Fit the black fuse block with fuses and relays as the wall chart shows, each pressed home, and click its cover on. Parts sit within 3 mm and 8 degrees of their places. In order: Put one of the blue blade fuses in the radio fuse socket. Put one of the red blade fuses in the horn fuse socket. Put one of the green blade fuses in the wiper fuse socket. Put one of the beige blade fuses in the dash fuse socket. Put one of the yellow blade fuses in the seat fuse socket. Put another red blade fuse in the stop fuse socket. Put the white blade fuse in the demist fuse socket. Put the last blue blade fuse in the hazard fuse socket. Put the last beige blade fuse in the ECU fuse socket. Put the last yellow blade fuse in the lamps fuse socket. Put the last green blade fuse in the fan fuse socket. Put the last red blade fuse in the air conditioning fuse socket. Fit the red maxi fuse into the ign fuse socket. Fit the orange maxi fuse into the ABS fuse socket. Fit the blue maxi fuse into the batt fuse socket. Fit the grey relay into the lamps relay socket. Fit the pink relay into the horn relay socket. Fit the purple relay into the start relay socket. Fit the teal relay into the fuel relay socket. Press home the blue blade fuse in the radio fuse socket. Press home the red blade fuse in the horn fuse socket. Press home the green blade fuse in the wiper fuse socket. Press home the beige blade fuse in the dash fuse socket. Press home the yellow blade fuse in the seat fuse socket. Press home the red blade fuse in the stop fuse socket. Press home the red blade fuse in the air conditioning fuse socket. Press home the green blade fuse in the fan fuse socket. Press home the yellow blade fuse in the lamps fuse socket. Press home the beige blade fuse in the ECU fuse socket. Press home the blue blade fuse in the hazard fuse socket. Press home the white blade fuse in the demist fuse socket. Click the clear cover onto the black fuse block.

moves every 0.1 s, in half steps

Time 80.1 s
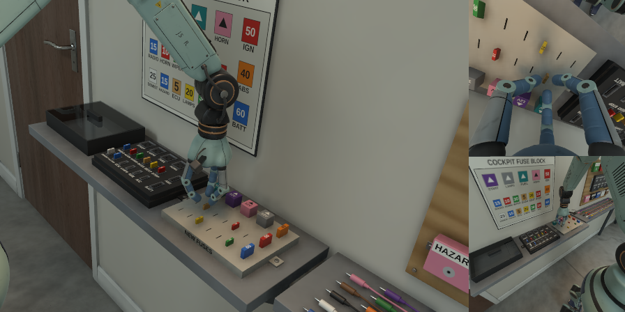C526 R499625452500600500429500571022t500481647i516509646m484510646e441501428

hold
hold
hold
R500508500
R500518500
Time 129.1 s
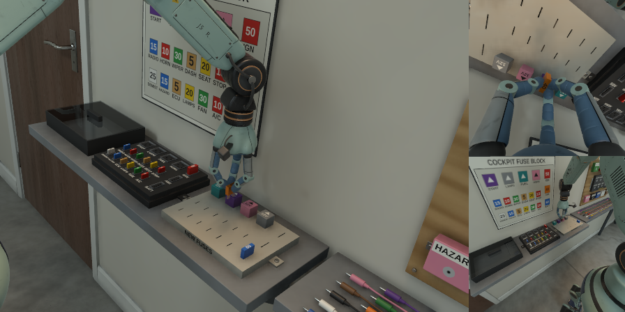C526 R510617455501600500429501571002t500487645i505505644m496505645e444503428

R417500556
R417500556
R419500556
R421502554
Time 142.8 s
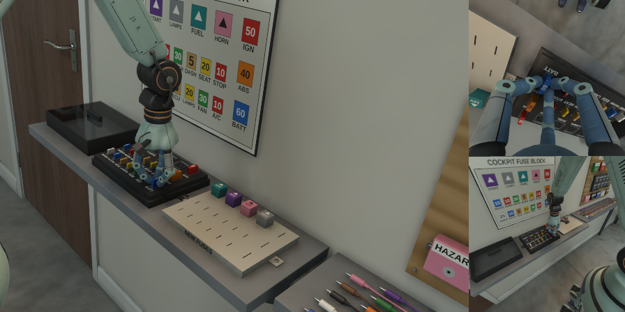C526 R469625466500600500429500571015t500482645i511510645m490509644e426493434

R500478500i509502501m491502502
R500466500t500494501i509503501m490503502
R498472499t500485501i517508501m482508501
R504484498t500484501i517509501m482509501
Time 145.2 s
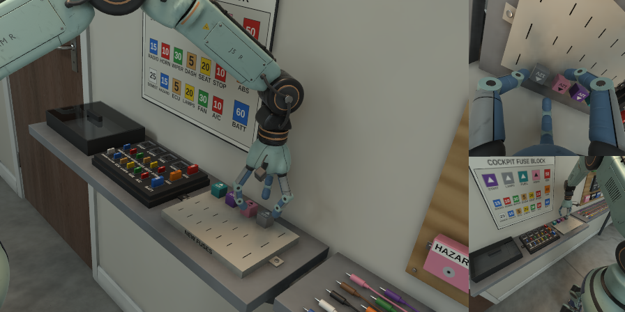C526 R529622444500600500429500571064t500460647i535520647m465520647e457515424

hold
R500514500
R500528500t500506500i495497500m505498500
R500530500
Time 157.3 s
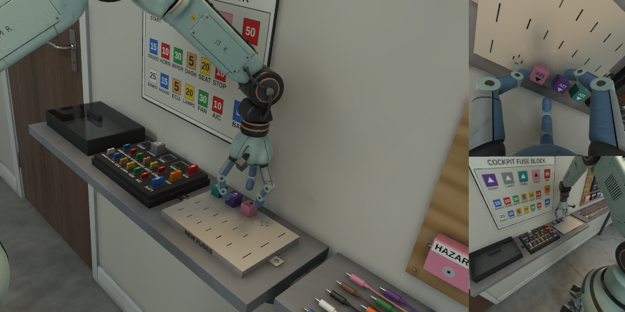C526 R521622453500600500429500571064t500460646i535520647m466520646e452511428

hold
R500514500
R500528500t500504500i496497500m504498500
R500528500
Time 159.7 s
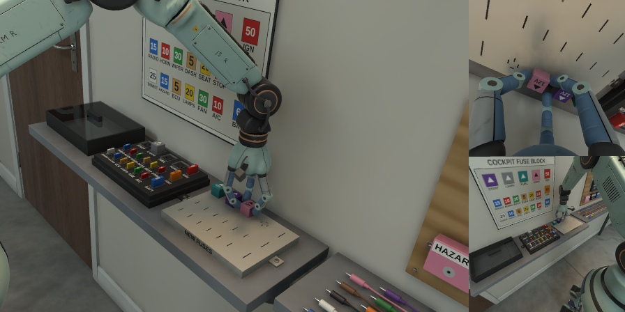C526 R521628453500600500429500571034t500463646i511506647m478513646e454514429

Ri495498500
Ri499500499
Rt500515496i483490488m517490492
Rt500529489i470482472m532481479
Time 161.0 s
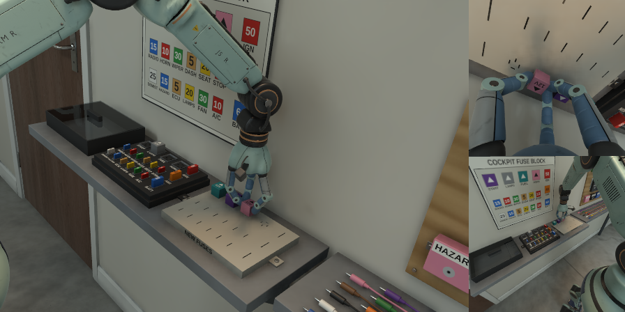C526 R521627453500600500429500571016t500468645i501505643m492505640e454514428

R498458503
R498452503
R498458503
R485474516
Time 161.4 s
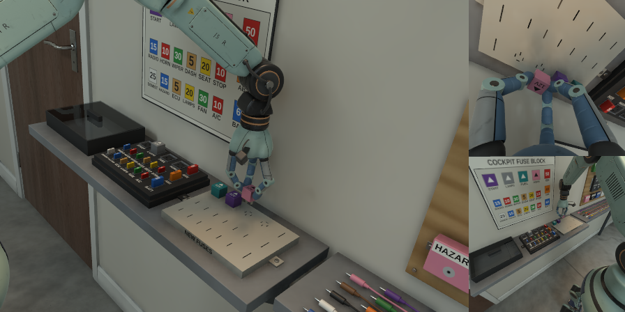C526 R520618454500600500429500571016t500468645i501506643m491506641e450510428

R465488534
R449492551
R437492563
R432490566
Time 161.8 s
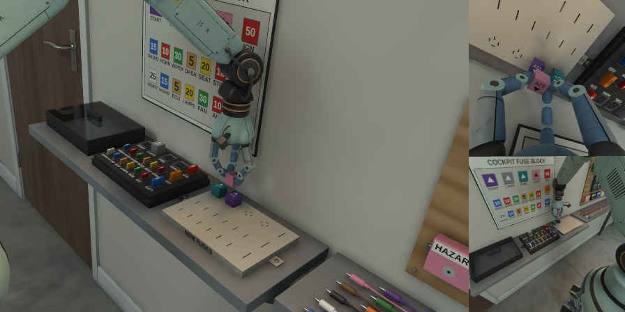C526 R508616465500600500429500571016t500468645i501506643m491506641e444505432

R430490569
R431494568
R431498568
R431500568
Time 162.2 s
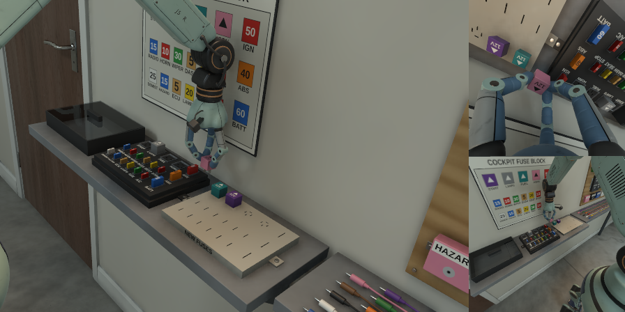C526 R493615480501600500429500571016t500468645i501506643m491506641e436502437

R431500568
R434500563
R441502558
R455512546
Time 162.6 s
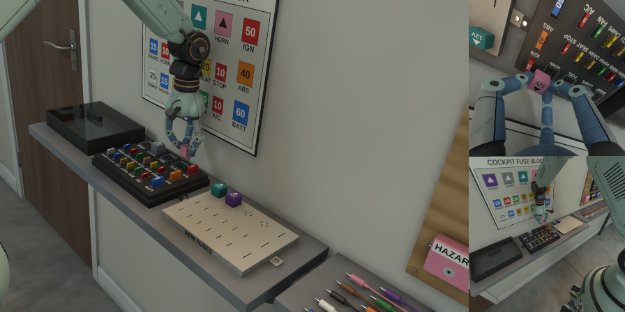C526 R479615493500600500429500571016t500468645i501506643m491506641e429501443

R469522532i469475462m528483474
R485522516
R495520503
R500514500
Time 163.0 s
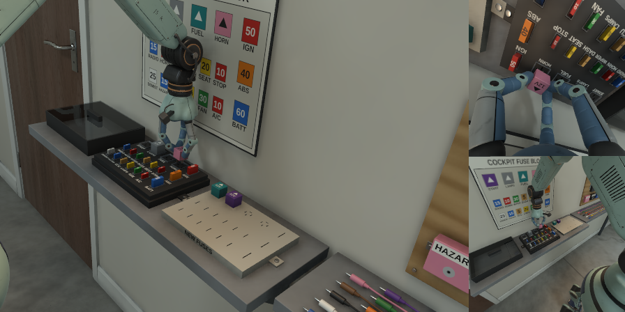C526 R476620496500600500429500571016t500468645i501505643m491506641e429503446

R500510500
R500508500
hold
hold
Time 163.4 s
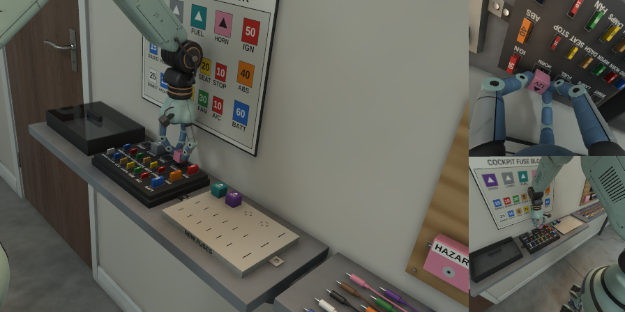C526 R476621496500600500429500571016t500468645i501505643m491506641e429504447

hold
hold
R501502498500494500500
R501504496500488500500
R501504496500490500500
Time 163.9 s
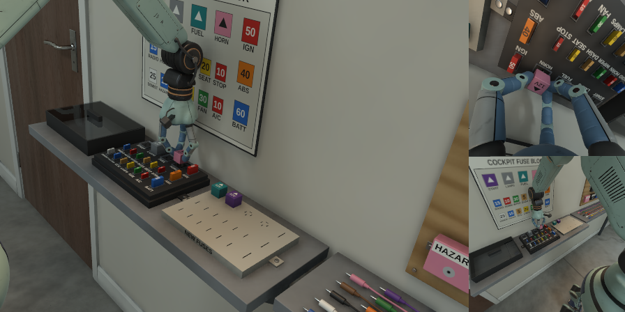C526 R477622496500600500426500567016t500468645i501505643m491506641e430504447

R501504498
R500506500
R500508500
R500510500
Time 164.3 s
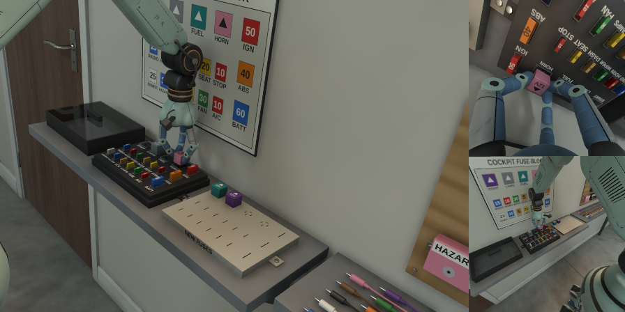C526 R477623496500600500425500566016t500468645i501505643m491506641e430504447

R500512500
hold
hold
R500508500
Ri468477462
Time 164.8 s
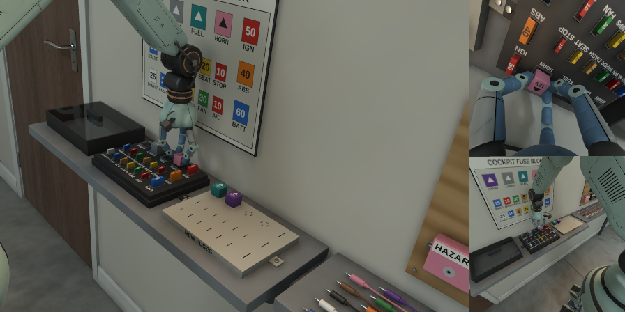C526 R477624496500600500425500566016t500468645i501505643m491506641e430505447

hold
R500512500i468477463
R500518500
R500524500
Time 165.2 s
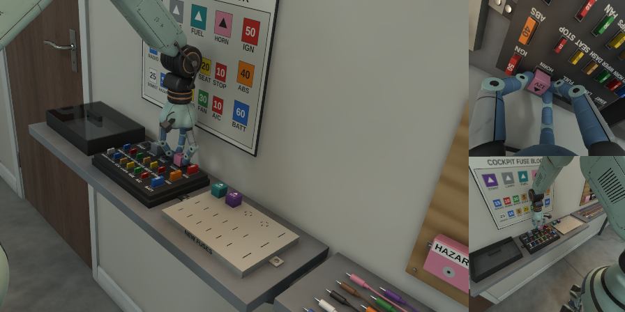C526 R477624496501600500425500566016t500468645i501506643m491506641e430505448

R500528500
R498532499
R500534500
hold
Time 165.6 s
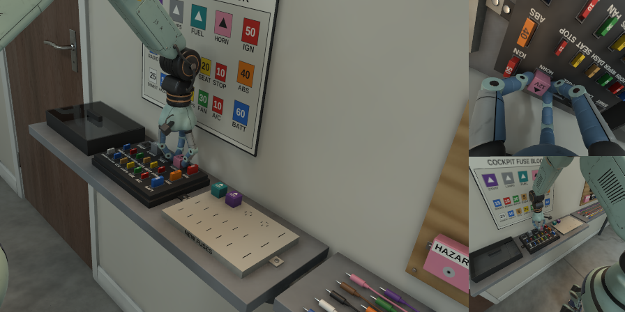C526 R477626495501600500425501566016t500469645i500506643m491506641e431506448

Ri469476463
R500528503
hold
R500526503t500527488i474481474m522486482
R500516503t500510497i490492493m509495495
R500506503t500499500i499500500m501500500
R500502503t500501500i499500500
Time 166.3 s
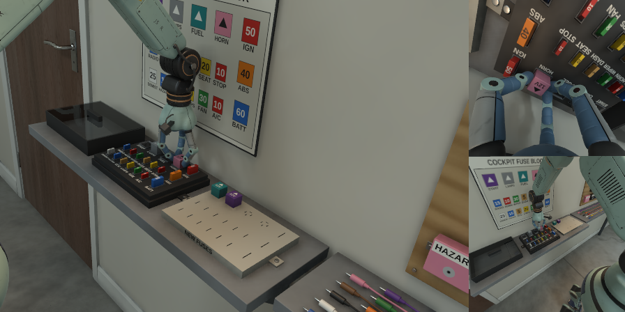C526 R477625495501600500425501566018t500467645i502506644m491506641e430505448

R500500503t500501500m501500500
R500498503i498499499
R500494503t500503499
R499476502t500504499
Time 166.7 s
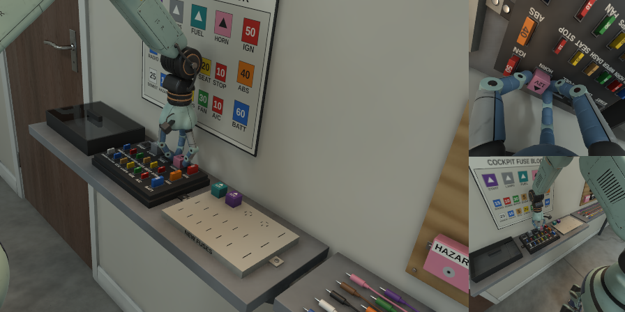C526 R477625496500600500425500566020t500465646i503507645m490507642e430505448

R499460502t500497499i505503499m495503500
R499466502t500486500i525512501m481511503
R502484497t500484501i529513502m479512504
R518494484t500492501i525511502m482510503
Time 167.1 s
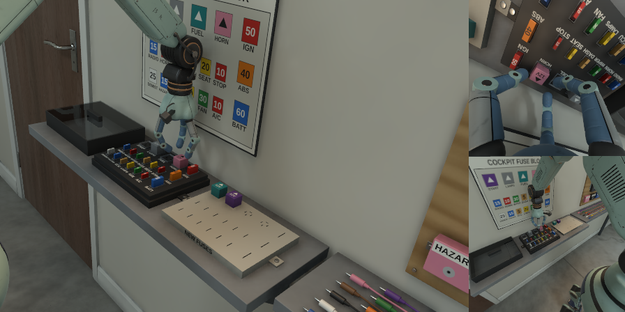C526 R477618496500600500425500566049t500455646i520515646m477515644e429502446

R533496468500502500500t500502501i514505501m490505502
R550496450t500508500i507502500m494502501
R561496439500504500500t500506500m497501501
R567496436
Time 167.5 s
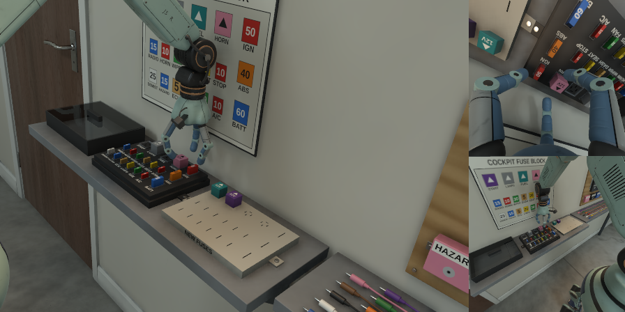C526 R487617486500600501426500568064t500459646i534520646m466519646e433502441

R567498436500504500500
R567500436
R567502436498502499500
R564504439498502499500
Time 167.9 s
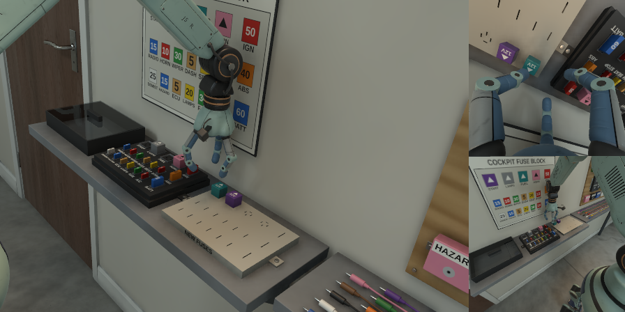C526 R501617472500600501428500569064t500459646i534520646m466520647e440504435

R556506442498504499500
R545506457
R531508471
R514512486
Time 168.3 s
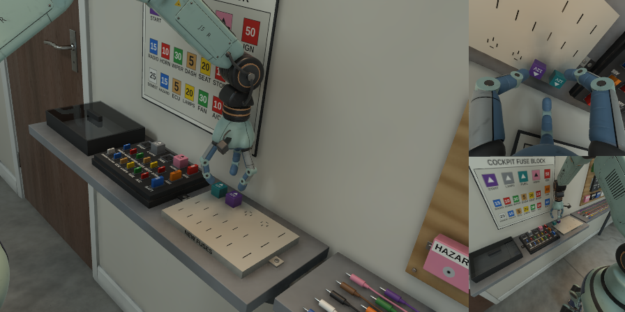C526 R511619462500600500429500570064t500459646i534520646m466520647e446507432

R504516495500500500500
R500514500
R500512500
hold
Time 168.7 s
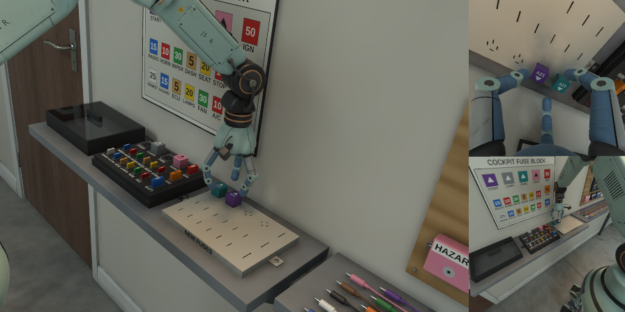C526 R512621462500600500429500570064t500459646i534520646m466520647e447508432

hold
hold
R500514500
R500528500t500504500i496498500m504498500
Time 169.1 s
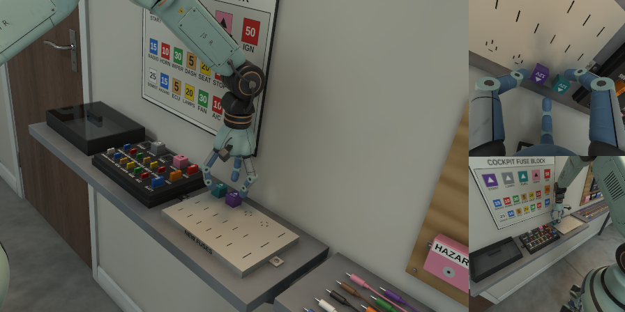C526 R512623462500600500429500570064t500459646i534520646m466520647e447509432

R500528500
R500518500t500504500i496498500m504498500
R500512500t500504500i496498500m504498500
R500508500t500504500i496498500m504498500
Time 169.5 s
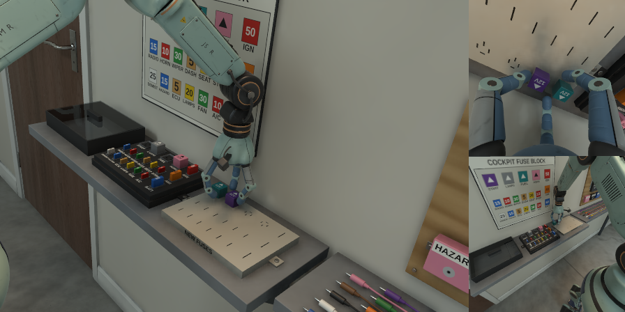C526 R512627462500600500429500570055t500464646i530518646m470517646e449511433

Rt500499500i497498500m504497500
Ri497498500m504497500
Ri497498500m504497500
Ri497498500m504498500
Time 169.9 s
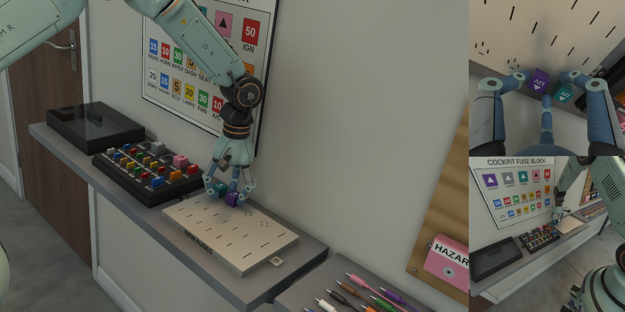C526 R512628462500600500429500570049t500463646i527516646m475514646e449511433

Ri497498500m504498500
Ri497498500m504498500
Ri497498500m504498500
Ri499500500m504498500
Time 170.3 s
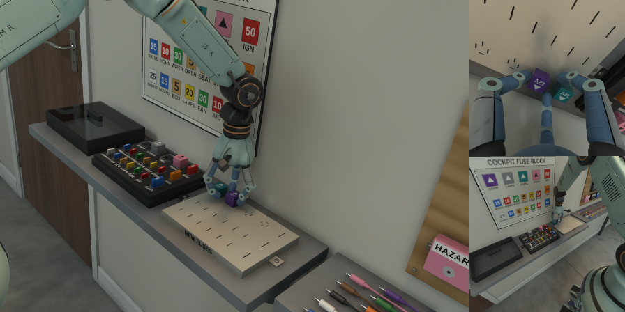C526 R512628462500600500429500570043t500463646i523513646m479512647e449511433

Ri502501500m504498500
Rm504498500
Rm504498500
Rm504497500
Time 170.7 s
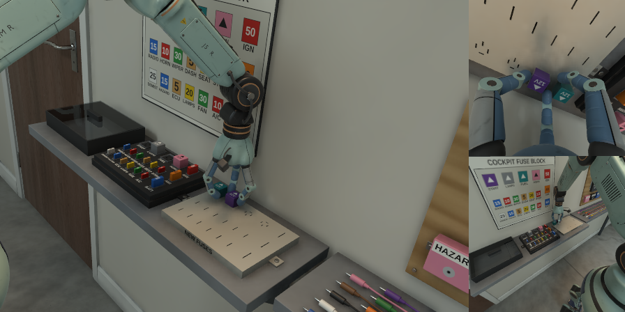C526 R512628462500600500429500570041t500463646i525514646m483510647e449511433

Rm504497500
Rm504497500
Rm505498500
Rm505498500
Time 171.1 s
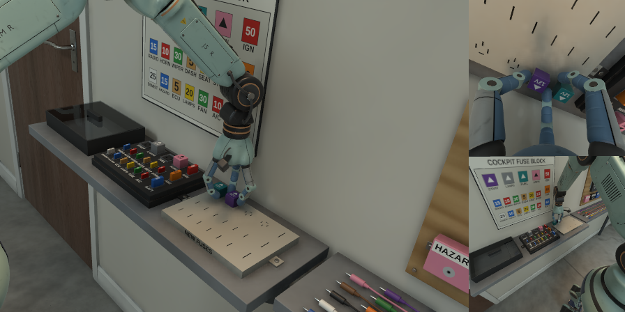C526 R512628462500600500429500571037t500463646i525515646m488507647e449511433

Rm505498500
Rm505497499
Rm505497499
Rm503497499
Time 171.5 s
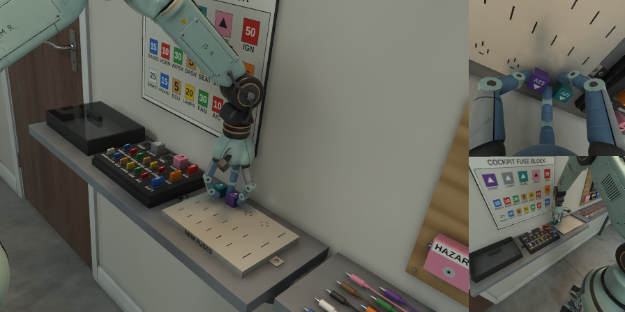C526 R512628462500600500429500570034t500462646i525515646m493505647e449511433

Rt500514496i483490492m516490488
Rt500529489i467481480m530482472
Rt500538482i460477468m537478457
Rt500535483i473484478m531478462
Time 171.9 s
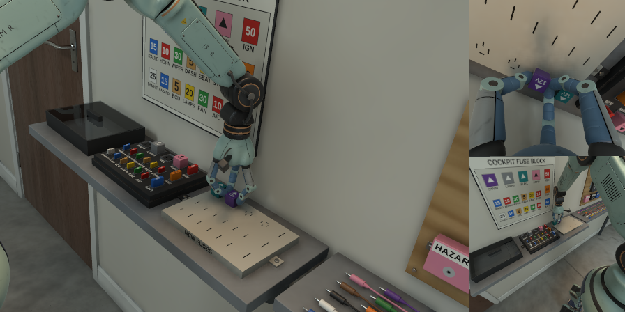C526 R512628462500600500429500571017t500467645i510505639m500505643e449511433

Rt500536482i473485478m533476461
hold
Rt500528488i479488484m527480473
Rt500510497i492496495m510493492
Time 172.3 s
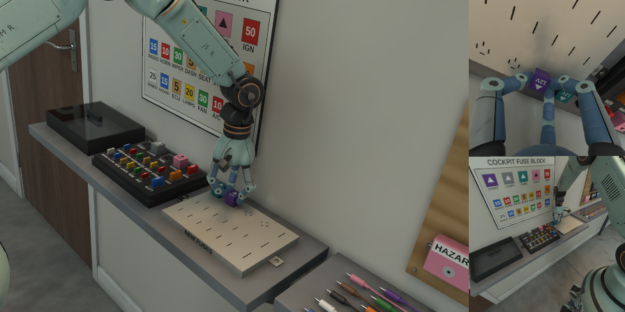C526 R512628462500600500429500571016t500467645i509505640m500505644e449511433

Rt500499500i501500500m499501500
Rt500497500i503502500m497502500
Rt500496500i504502500m496502499
Rt500485500i517510504m477511501
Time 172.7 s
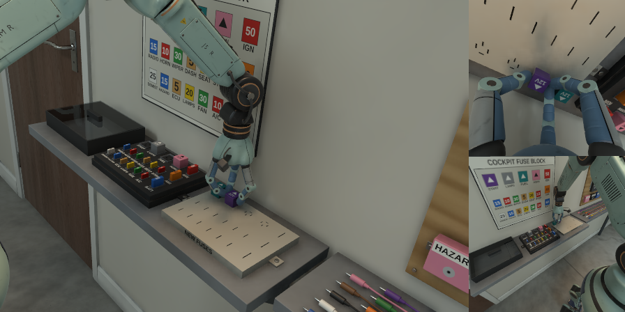C526 R512628462500600500429500571022t500463645i512507640m497506644e449511433

Rt500483501i519511505m467515502
Rt500491501i518510505m463517501
Rt500502501i511506503m481509501
Rt500508500m495502500
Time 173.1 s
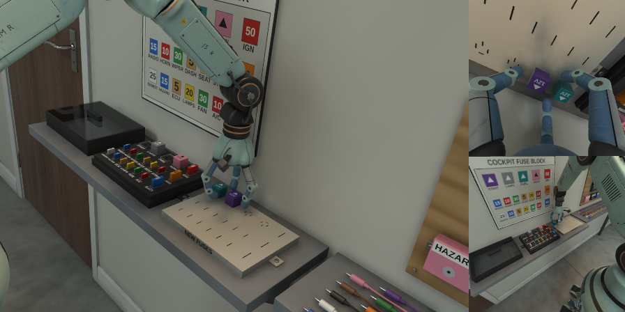C526 R512628462500600500429500570069t500451647i531518646m463521646e449511433

Rt500509500i503502501m502499501
hold
hold
hold
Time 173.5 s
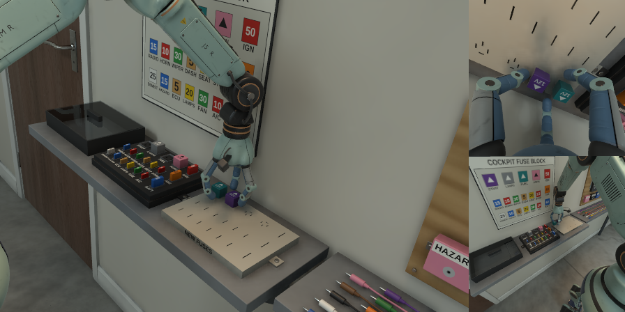C526 R512628462500600500429500571065t500460647i535520647m465520647e449511433

hold
Ri501500500
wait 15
R500496500
R500494500
R500490500
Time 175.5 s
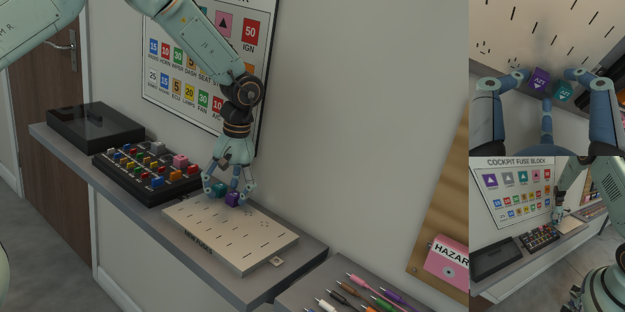C526 R512627462500600500429500570065t500460647i535520647m465520647e449511433

R500490500
R500492500
hold
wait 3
R501502498t500505500i495498500m504497500
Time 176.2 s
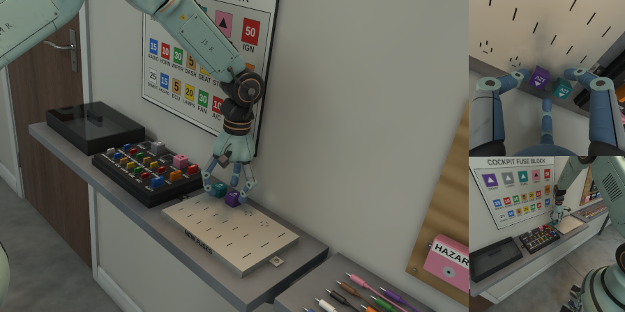C526 R512625462500600500429500571065t500460647i535520647m465520647e448510432

R501508498
R500512500t500505500i495498500m504497500
R500510500t500505500i495497500m504498500
R500506500t500505500i495497500m504498500
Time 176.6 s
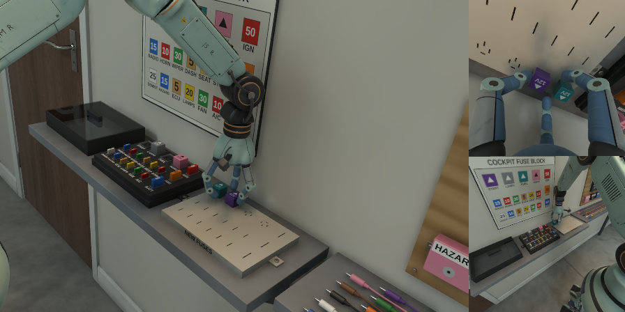C526 R512627462500600500429500570054t500465647i529517647m469517647e449511433

Rt500499500m504498500
Rt500499500i495497500m504498500
Ri495497500m504498500
Rm504498500
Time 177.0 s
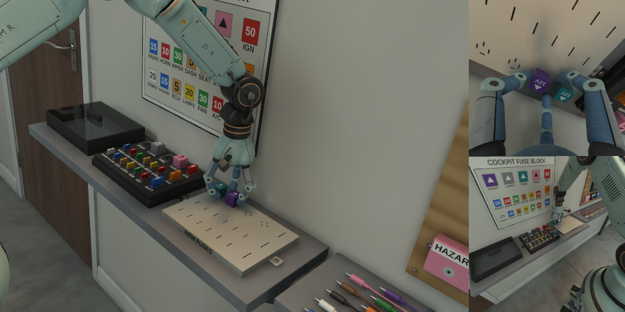C526 R512628462500600500429500570046t500465647i524514647m474515647e449511433

Ri495497500m504498500
Ri495497500m504498500
Ri495497500m504498500
Ri495497500m504498500
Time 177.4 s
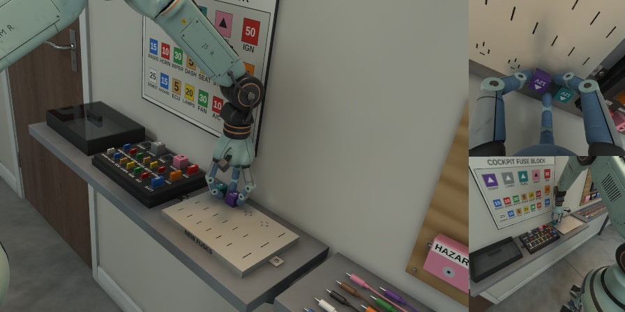C526 R512628462500600500429500570039t500465647i518511647m478513647e449511433

Ri495497500m504497500
Ri495497500m504497500
Ri495497500m504497500
Ri495497500m504498500
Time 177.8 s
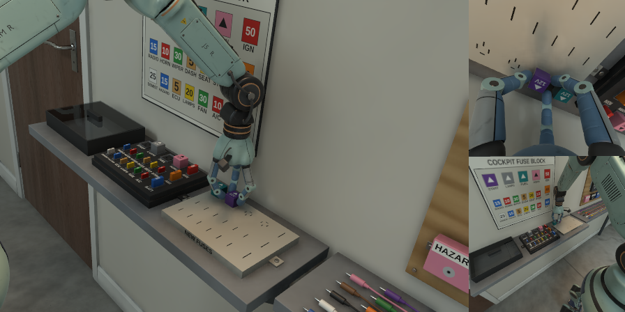C526 R512628462500600500429500571031t500465647i513508647m483510647e449511433

Ri495497500m505498500
Rm505498500
Ri500499499m505497500
Rm505497500
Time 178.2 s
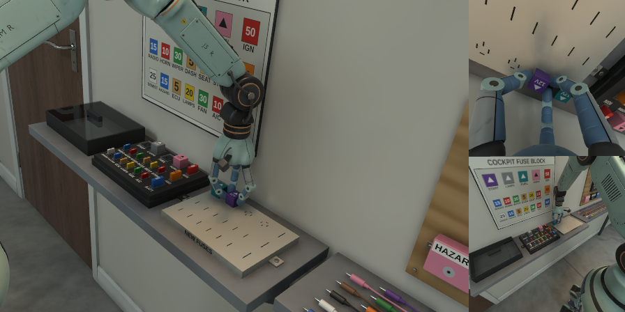C526 R512628462500600500429500570025t500464647i510506648m488507647e449511433

Rm505497500
Rm505497500
Rt500509497i490494494m509494494
Rt500524491i474485481m524485480
